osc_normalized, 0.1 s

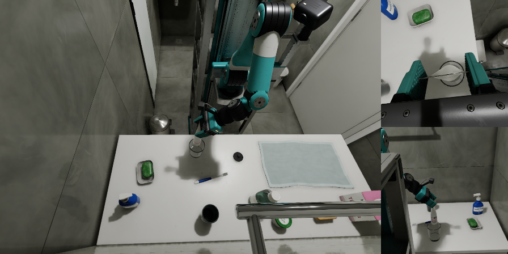R 517 -307 269, 0 -71 -70, -100 0 0, 58. Camera 890 -394 915, -51 7 -86, 6 100 4

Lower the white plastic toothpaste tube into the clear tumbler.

[-0.001, 0.002, -0.027, 0.000, 0.000, 0.000, -0.21]
